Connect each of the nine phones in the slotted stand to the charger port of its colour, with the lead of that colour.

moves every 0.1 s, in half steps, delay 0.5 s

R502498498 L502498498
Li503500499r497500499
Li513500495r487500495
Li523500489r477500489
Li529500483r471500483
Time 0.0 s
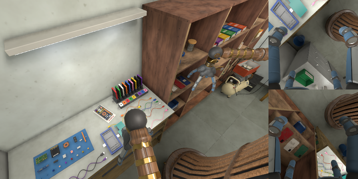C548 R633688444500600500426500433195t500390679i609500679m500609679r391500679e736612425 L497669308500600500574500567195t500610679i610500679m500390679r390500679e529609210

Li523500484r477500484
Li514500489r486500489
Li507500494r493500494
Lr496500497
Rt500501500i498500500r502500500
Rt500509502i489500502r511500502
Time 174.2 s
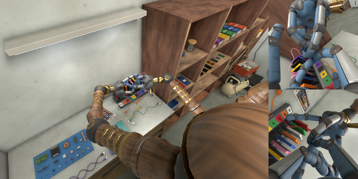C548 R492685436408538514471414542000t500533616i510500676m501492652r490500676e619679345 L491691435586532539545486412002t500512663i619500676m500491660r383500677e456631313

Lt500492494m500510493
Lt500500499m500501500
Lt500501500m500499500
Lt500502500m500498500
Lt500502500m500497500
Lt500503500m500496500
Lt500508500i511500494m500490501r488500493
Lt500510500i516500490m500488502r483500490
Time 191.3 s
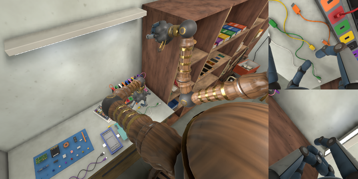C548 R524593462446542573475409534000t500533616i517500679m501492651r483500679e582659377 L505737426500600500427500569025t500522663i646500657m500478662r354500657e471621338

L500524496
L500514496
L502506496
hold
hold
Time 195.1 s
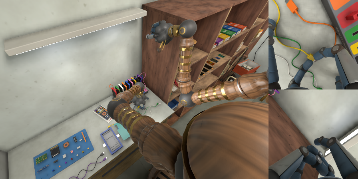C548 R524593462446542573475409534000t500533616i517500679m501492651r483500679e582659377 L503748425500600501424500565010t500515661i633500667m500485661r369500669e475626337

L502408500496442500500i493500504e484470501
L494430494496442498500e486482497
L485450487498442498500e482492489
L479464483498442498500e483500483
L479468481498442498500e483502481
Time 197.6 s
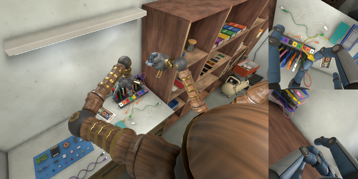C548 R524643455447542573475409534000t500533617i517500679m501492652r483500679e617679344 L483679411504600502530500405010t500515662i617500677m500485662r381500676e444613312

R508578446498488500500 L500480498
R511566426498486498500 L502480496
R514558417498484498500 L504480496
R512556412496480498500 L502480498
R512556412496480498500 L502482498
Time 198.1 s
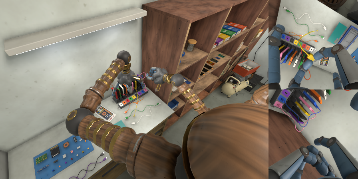C548 R525671451446542573475409534000t500533617i517500679m501492652r483500679e633680331 L483671411504600501531500405010t500515662i617500677m500485662r381500676e443610313

R508556414498482498500 L500480500
R492556422498484498500 L500470500
R473554429498488498500 L500456498
R453554438 L502444498e494468510
R440552445 L502438498
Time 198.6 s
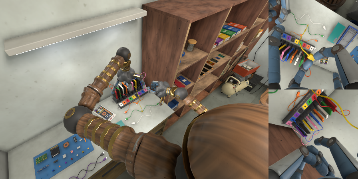C548 R528690431437545563469411532000t500533616i517500679m501492651r483500679e650678319 L483666411504600501531500405010t500515662i617500677m500485662r381500676e442607314

R446542458 L500446498
R459528468 L500462498e494466508
R481514481 L502480498e494470506
R496502494 L504490498
hold
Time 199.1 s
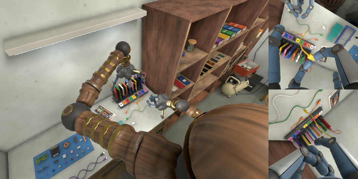C548 R523706410431547555463412529000t500533617i517500679m501492652r483500679e658675312 L483656411504600502531500405010t500515662i617500677m500485662r381500676e441602315

hold
hold
hold
R502500500
hold
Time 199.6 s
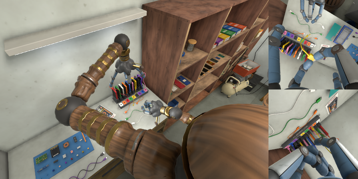C548 R513713403431547555463412529000t500533616i517500679m501492651r483500679e652676312 L483647411504600501531500405010t500515662i617500677m500485662r381500676e439595316

hold
R502498500
hold
hold
hold
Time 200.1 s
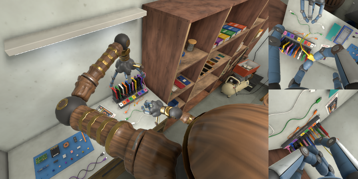C548 R513713404431547555463412529000t500533617i517500679m501492652r483500679e652676312 L483647411504600501531500405010t500515662i617500677m500485662r381500676e439595316

hold
hold
hold
hold
hold
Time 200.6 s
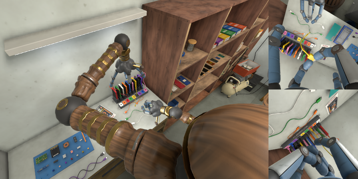C548 R513713404431547555463412529000t500533617i517500679m501492652r483500679e652676312 L483647411504600501531500405010t500515662i617500677m500485662r381500676e439595316

hold
hold
hold
hold
hold
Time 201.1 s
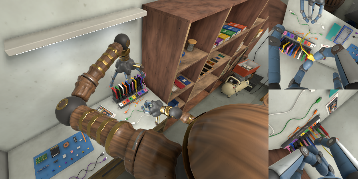C548 R513713404431547555463412529000t500533617i517500679m501492652r483500679e652676312 L483647411504600501531500405010t500515662i617500677m500485662r381500676e439595316

hold
hold
hold
hold
R498504498502506502500
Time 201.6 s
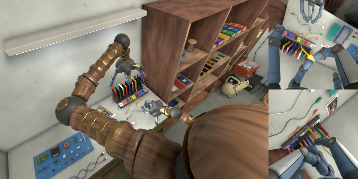C548 R513713404431547555463412529000t500533617i517500679m501492652r483500679e652676312 L483647411504600501531500405010t500515662i617500677m500485662r381500676e439595316

R490512500504514504500
R482518499504522506500
R478520497506526506500e451504484
R476520497506528506500
R476522497506530506500
R476522499508530506500
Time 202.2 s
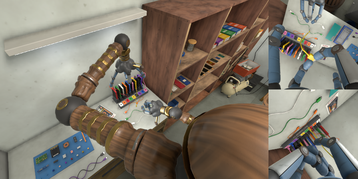C548 R513714404432546556464411530000t500533616i517500679m501492651r483500679e652676311 L483647411504600501531500405010t500515662i617500677m500485662r381500676e439595316

R474524499508530508500
R474522503508528508500
R478520509506526506500
R481516517504518504500
R485514523502510502500
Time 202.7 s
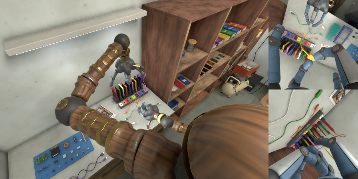C548 R507719404445540573477408533000t500533617i517500679m501492652r483500679e639677307 L483647411504600501531500405010t500515662i617500677m500485662r381500676e439595316

R487512527500504502500
R489510532 L504498498
R493508528
R495506520
R498502510
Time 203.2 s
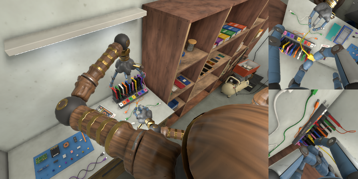C548 R501725407462532587490405530000t500533616i517500679m501492651r483500679e627680322 L483647411504600501531500405010t500515662i617500677m500485662r381500676e439595316

hold
hold
hold
hold
R506498500498500498500
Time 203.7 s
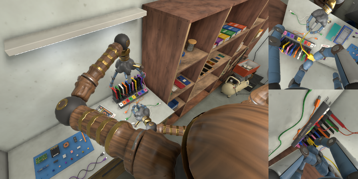C548 R497728414464531588492405530000t500533617i517500679m501492652r483500679e622680331 L483647411504600501531500405010t500515662i617500677m500485662r381500676e439595316

R508498498494498498500
hold
hold
R504498500
hold
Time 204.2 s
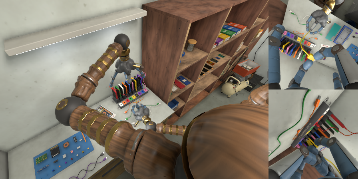C548 R497728415464531588492405531000t500533617i517500679m501492652r483500679e622680331 L483647411504600501531500405010t500515662i617500677m500485662r381500676e439595316

hold
hold
hold
R504500500
hold
hold
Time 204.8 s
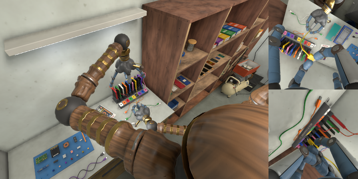C548 R498729415463534587490406533000t500533616i517500679m501492651r483500679e623680329 L483647411504600501531500405010t500515662i617500677m500485662r381500676e439595316

hold
Ri482500491r519500491
hold
Ri482500491r518500491
Ri482500489r520500487
Ri481500488r521500485
hold
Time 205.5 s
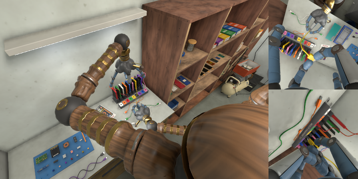C548 R498729415463534587490406533000t500533617i517500679m501492652r483500679e623680329 L483647411504600501531500405010t500515662i617500677m500485662r381500676e439595316

hold
hold
hold
R504492504500498498500 L500498498502498498500
R503484512498498498500 L496496500504496494500
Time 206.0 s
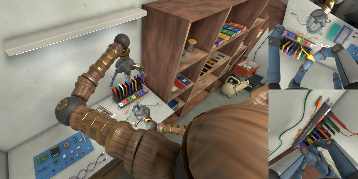C548 R498729415463534587490406533000t500533617i510500676m501492652r491500676e623680329 L483647411504600501531500405010t500515662i617500677m500485662r381500676e439595316

R503476522496496498500 L492494500509492488500
R505470530496492496500 L488494499513490485500
R504462538496490494500 L484494499515488481500
R504456544494490494500 L482494499517488477500
R504452550494490494500 L480494499519486475500
R504452548494488494500 L480494499519484475500e495546444
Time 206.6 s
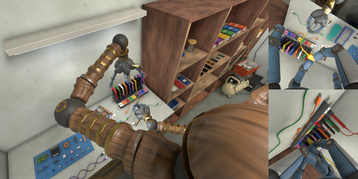C548 R498727417463535586489407534000t500533616i510500676m501492651r491500676e623680329 L482647411507600504533501406010t500515662i617500677m500485662r381500676e439596315

R506452548492488494500 L480494499519484477500
R506454550492490494500 L482494499519486477500
R504454552494490496500 L484500501519486475500
R505454556496492496500 L488508501519484475500
R505456558496494496500 L494520504519484477500
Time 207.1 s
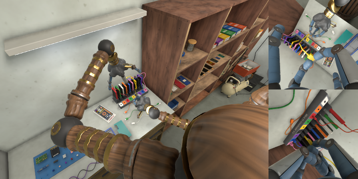C548 R498716428457542580480409537000t500533617i510500676m501492652r491500676e624680329 L477645412526594521545507411010t500515662i617500677m500485662r381500676e436607301

R505456562496494496500 L500534504519484477500
R507456564496494498500 L504548504519484475500e546580454
R505458566498496498500 L510558504519484475500e556584454
R501466570498498498500 L514564507521484475500e568586461
R495478572498498498500 L514566509521486477500
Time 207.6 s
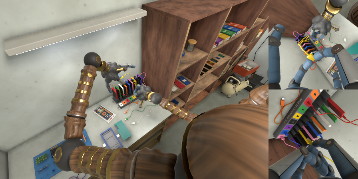C548 R498704443453549573471413539000t500533616i510500676m501492651r491500676e622680336 L473646413542581542560510421010t500515662i617500677m500485662r381500676e438622287

R489496576 L512564509519486477500
R482512579500498500500e480478579 L507562512517486479500
R481524573 L503558514515486481500
R483528563 L501552516515486481500
R484524543 L499542516513488483500
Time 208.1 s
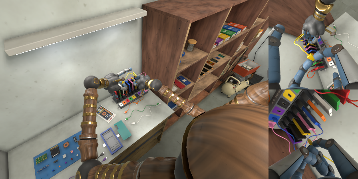C548 R498694461452552570467415541000t500533617i510500676m501492652r491500676e617678350 L474660416551559562573508432010t500515662i617500677m500485662r381500676e452645274

R491516528 L497532514511492486500
R497506512 L498522510506494492500
L500516504504496496500
R502498498 L500506500502496498500
L502500500
